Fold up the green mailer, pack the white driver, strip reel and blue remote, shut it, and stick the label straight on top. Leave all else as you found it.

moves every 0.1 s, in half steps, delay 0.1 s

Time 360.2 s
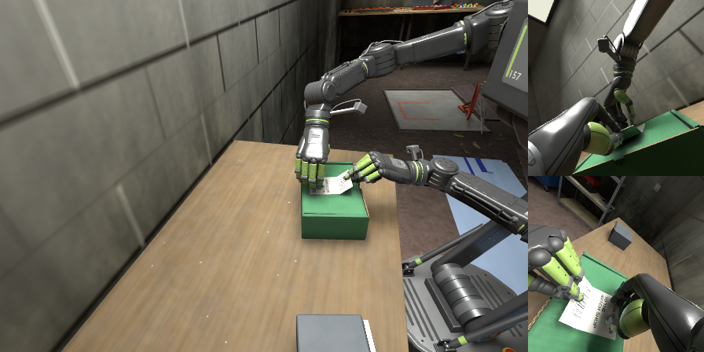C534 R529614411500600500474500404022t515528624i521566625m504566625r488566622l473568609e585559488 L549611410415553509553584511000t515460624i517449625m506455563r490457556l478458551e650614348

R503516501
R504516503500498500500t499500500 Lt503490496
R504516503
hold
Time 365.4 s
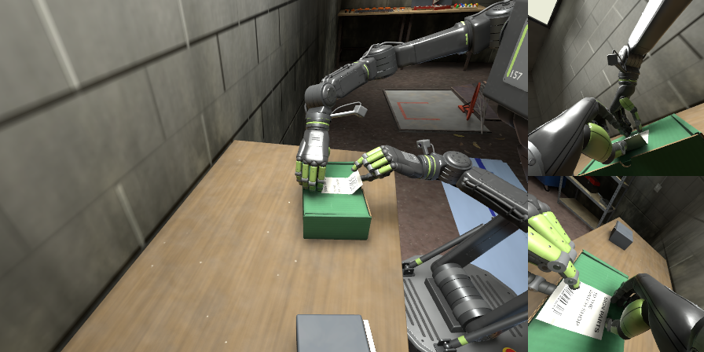C534 R529615411500600500474500403028t514524625i521566626m504567626r488566622l472568609e585560487 L555607410415553509553584511013t515473624i515435625m506457574r490460566l478461559e654615347

Rt500502500m501500500 L496508500
Rt500502499 Lt501504501
R502518504t500503499m500499500 Lt501506501
Rm500499500
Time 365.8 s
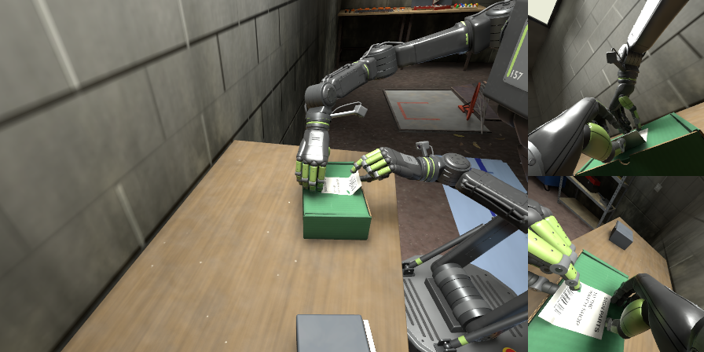C534 R529615411500600500474500403028t514524625i521566626m505568626r488566622l472568609e585560487 L555608410415553509553584511009t515470624i515435625m506457574r490460566l478461559e654614347

R500500500500500500500t501504499 L500500500t501507501
Rt501505499m500498500 Lt501507501
hold
Rt501501500 Lt501506501
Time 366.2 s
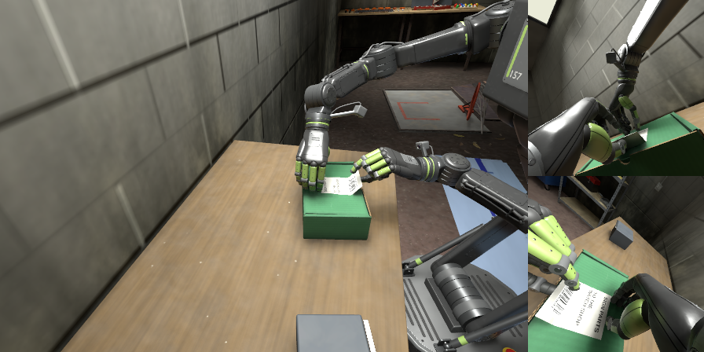C534 R529615411500600501474500403024t514527624i521566626m504566625r488566622l472568609e585560487 L554608410416553509554584511012t515473624i515435625m506457574r490460566l478461559e654615347

hold
Rm499500500 Lt500501501
R502506504 L498498501t500494500
R503514505t500499500 L499500503t499493500
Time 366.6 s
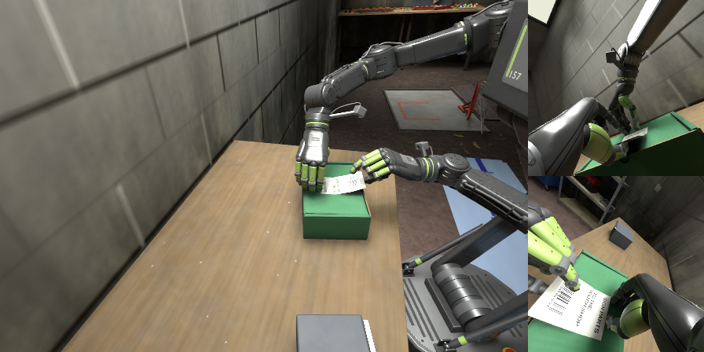C534 R529615411500600500474500403022t515529624i521566626m504566625r488566622l472568609e585560487 L554609410416553509554584511017t516478625i515435625m506457574r490460566l478461559e654615347

R503518505
Ri501500500
hold
hold
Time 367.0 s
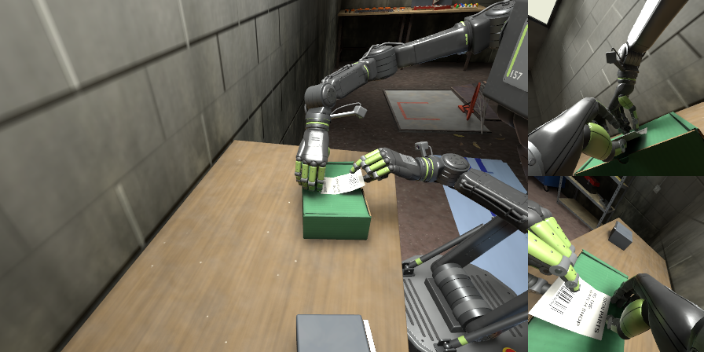C534 R529615411499600499474499403022t515529624i521566626m504566625r488566622l472568609e585560487 L554609410415553509553584511011t515471625i515435625m506457574r490460566l478461559e654615347

Rt500498501 L500500500
Rm501500500 L500500500
Ri500500499m501501500 Lt500494499i500504500
hold
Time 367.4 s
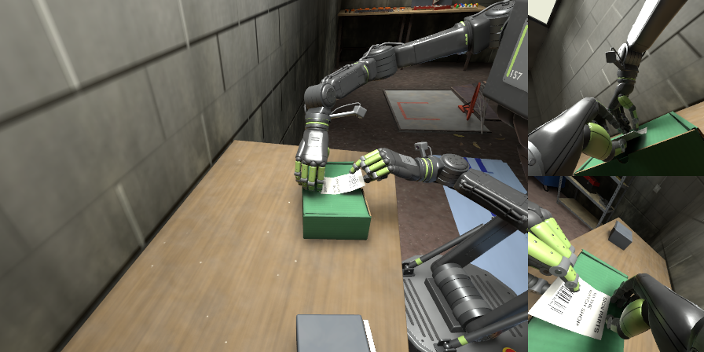C534 R528615411499600499474499403022t515529624i521566626m504565625r488566622l472568609e585560487 L554609410415553509553584511011t515471625i515435625m506457574r490460566l478461559e654615347

Lt500494500i500504500
Rt499497501 Lt500496500i500505500
Rt499499500i500501500 Lt500497500
Rt500505499i500499500m500499500 Lt500496500i501505500
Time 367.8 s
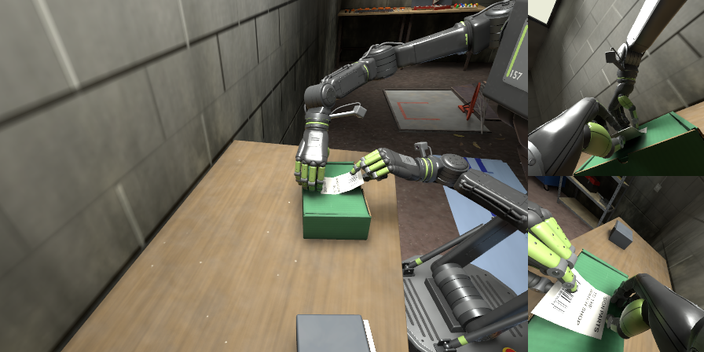C534 R528615411499600500474500403022t516529624i521566625m504566625r488566622l472568609e585560487 L554609410415553509553584511001t515465624i516440626m506457574r490460566l478461559e654615347

Rt500509498i499496500m500498500 Lt500496500i501505500
Rt501513497i499494499m500497499 Lt500496500i501505500
Lt500495500i501505500
Rt500509498m500497500 Lt500499499i500502499
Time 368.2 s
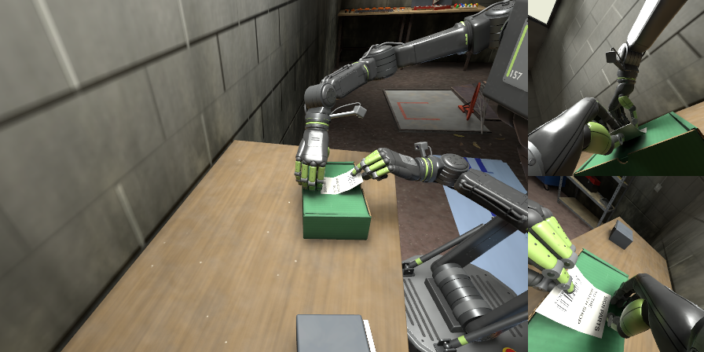C534 R528616411499600500474500403012t516536622i520562624m504565624r488566622l472568609e585560487 L554609410415553509553584511000t515460624i517446626m506457574r490460566l478461559e654615347

Rt499489503i501505502m500502502 Lt500494498i500506498m500500499r500500498l500500499
Ri501507502m499504502 Lm500500497r500500497l501500497
Rt499486503i501509503m499505503 Li501505498
Rt499486503i501509503m499506503 Lm500500497r500500497
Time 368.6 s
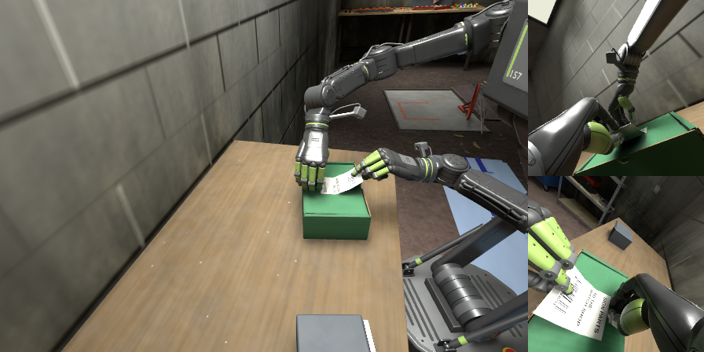C534 R528616411499600499474499403009t516538622i521561624m504563624r488566622l472568609e585561487 L554609410416553509553584511000t515460624i516447625m506457572r490460564l479461558e654615347

R505514504t499485503i501509503 Lm500500497r500500497l500500498
Rt499486502i501509502 L500496500m500500497l500500498
Rt498487502i500509502m500505502 L502488499m500500497r500499498
Rt498487502i500509501m500506502 L502480499m500499498r500499498l500499498
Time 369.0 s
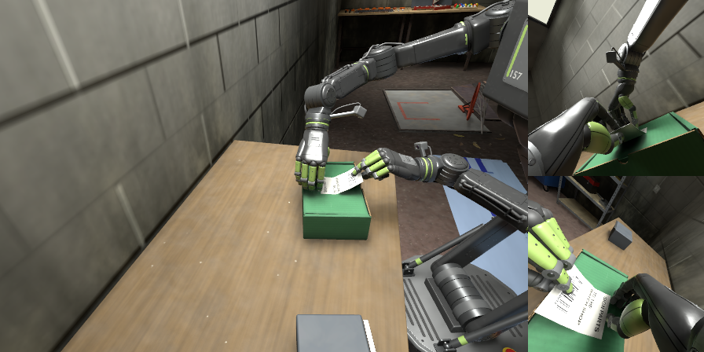C534 R528615411499600499474499403019t516530624i521564625m504564625r488566622l472568609e585561487 L554608410415553509553584511000t515459624i517447625m506457568r490460561l479461555e653615347

L498474501
Ri500508501 L494468501
L489466501
R503514505i500503501 L486464503
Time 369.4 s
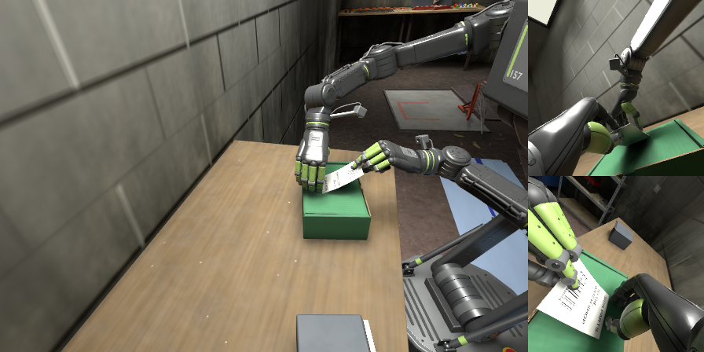C534 R529615411499600499474499403027t515526624i521570626m504566625r488566622l472568609e585560487 L553603410416553509553584511000t515459624i517447625m506456567r490459559l479460554e652615348

R503500505i500502501 L485466501
R503482514t500493501i500501500 L487468500
R505458529t501501501i500498500 L487470500
R509444545t501507499i500495499m500498499 L488470502501500502500
